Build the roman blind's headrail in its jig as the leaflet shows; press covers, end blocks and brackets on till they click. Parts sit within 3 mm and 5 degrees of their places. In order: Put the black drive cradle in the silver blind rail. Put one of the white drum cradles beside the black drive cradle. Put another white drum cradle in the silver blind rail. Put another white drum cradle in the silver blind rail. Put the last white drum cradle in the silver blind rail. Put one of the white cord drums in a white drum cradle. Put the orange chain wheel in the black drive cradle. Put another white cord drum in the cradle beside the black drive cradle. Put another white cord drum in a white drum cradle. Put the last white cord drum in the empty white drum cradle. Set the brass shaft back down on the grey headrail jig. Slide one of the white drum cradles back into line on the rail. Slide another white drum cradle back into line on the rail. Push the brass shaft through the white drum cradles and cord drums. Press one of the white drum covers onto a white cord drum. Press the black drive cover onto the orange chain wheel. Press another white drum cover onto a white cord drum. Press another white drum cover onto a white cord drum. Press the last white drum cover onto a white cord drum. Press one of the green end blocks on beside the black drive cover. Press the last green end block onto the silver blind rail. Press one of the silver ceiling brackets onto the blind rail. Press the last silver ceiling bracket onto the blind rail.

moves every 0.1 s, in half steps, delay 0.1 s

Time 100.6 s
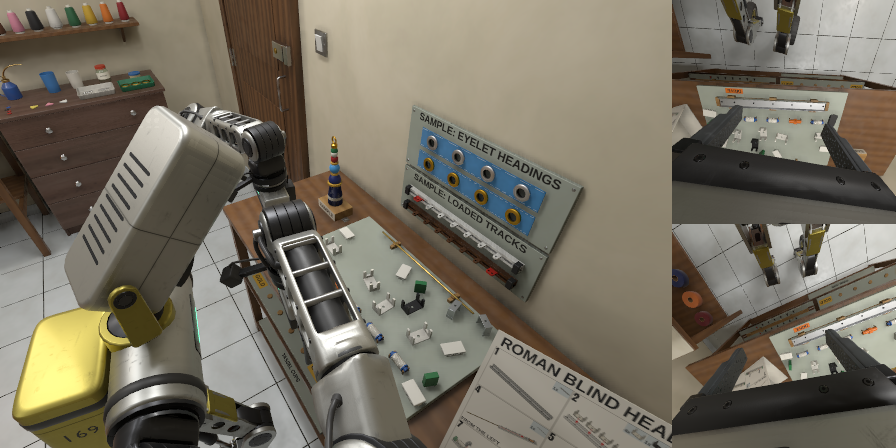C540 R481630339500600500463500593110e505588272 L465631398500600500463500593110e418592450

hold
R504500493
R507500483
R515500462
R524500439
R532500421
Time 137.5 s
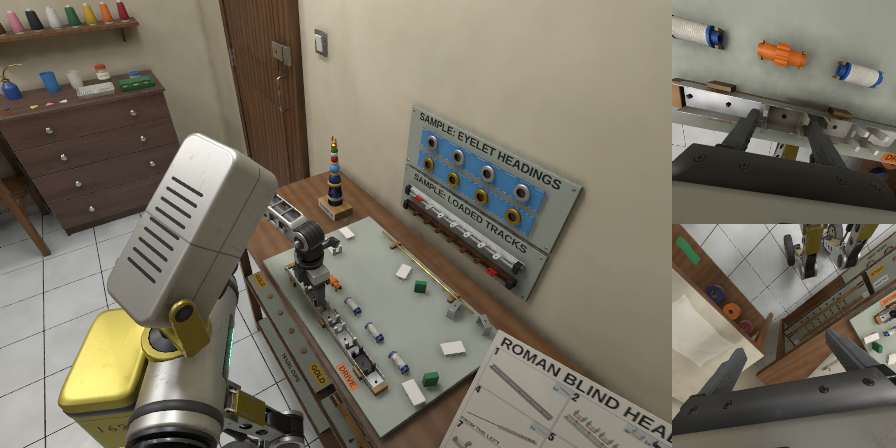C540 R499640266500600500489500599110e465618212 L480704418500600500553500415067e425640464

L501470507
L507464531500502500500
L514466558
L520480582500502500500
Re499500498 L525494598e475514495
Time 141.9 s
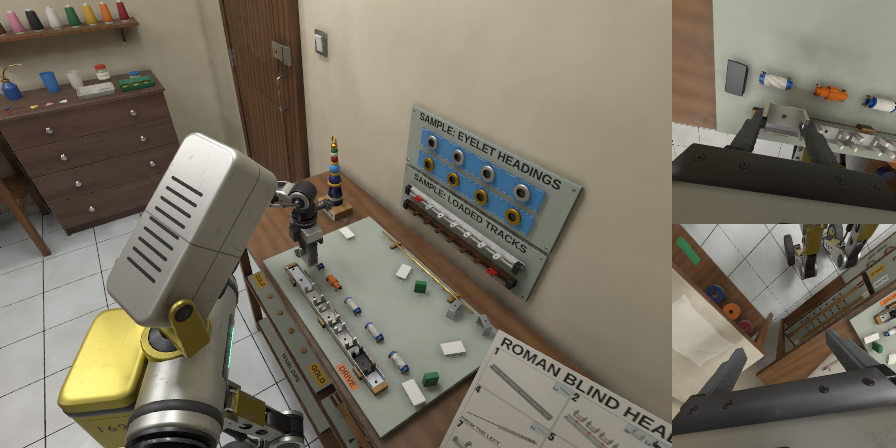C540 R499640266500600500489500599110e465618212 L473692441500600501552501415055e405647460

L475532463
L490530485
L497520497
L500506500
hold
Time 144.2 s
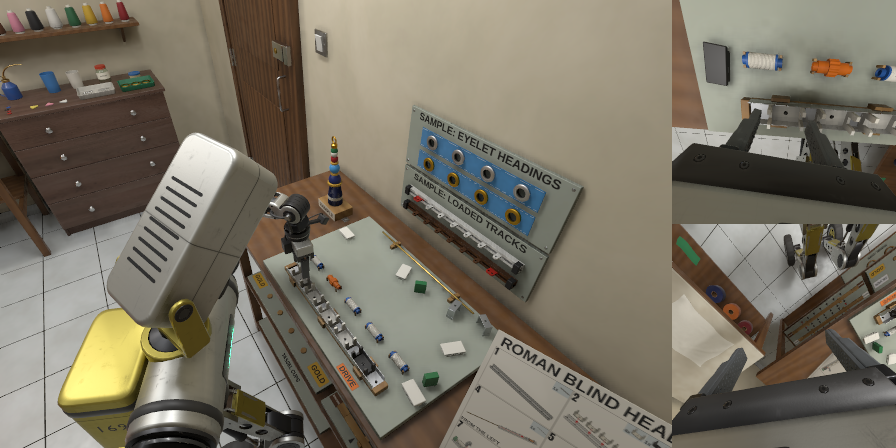C540 R499640266500600500489500599110e465618212 L470696437500600501536501407046e402647458

L514500527500560500500
L514500527500562500500
L516500526500564500500
L516500526500564500500
L516500526500562500500e511500504
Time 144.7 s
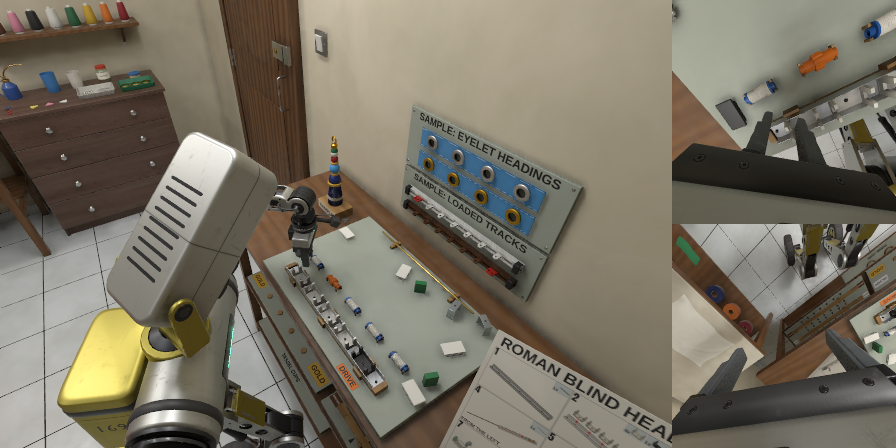C540 R499640266500600500489500599110e465618211 L475696444500600500478500402032e404646459

L516500526500562500500e514502504
L516500526500564500500e514500504
L516500526500562500500
L513500523500556500500
L511504520500546500500
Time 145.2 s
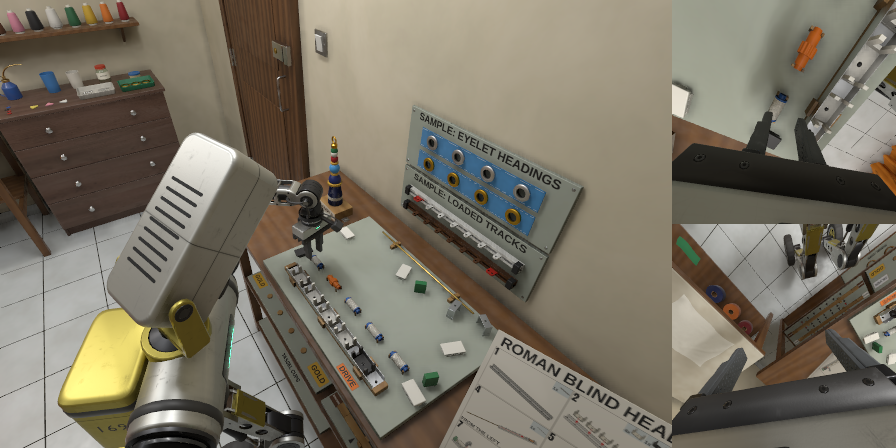C540 R499640266500600500489500599110e465618212 L479696451500600500428500431032e407646460

L507512512500530500500
L502520506500516500500
L500514503
hold
hold
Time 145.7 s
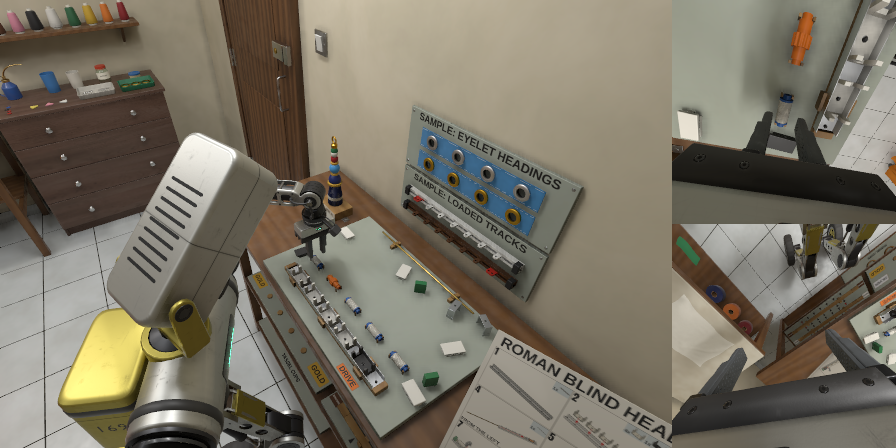C540 R499640266500600500489500599110e465618212 L480699453500600500415500447032e408645461

hold
L500520500502500499500
L500538500
L500544500
L501540502
L500524500
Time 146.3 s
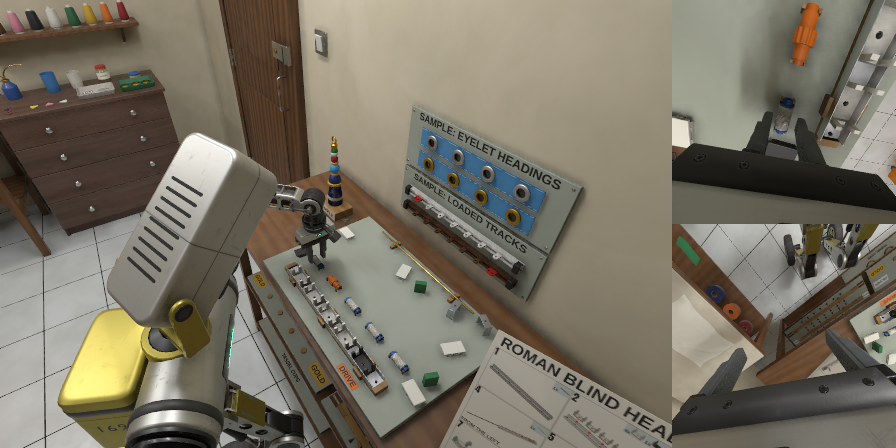C540 R499640266500600500489500599110e465618212 L480705453500600500415500447032e408644461

hold
hold
L500500500500500500485
hold
hold
